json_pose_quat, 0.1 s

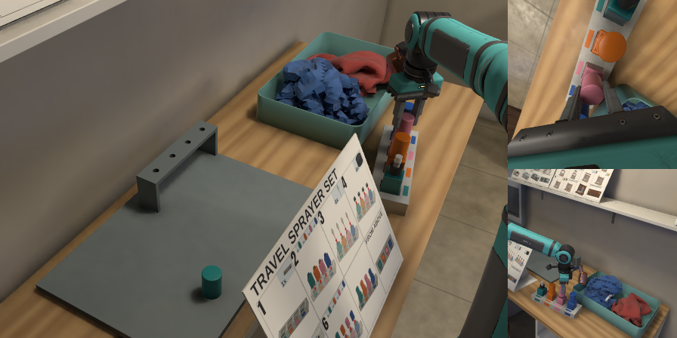R 471 -455 134, 0 0 -100, 54 84 0, 36. Base. Camera 78 595 824, 48 -61 -63, -75 -65 5
{"arm": {"position": [0.471, -0.455, 0.134], "rotation": [0.001, -0.279, -0.960, 0.000], "gripper": 0.036}, "base": [0.000, 0.000, 0.000]}

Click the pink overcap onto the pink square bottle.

{"arm": {"position": [0.471, -0.454, 0.123], "gripper": 0.025}}
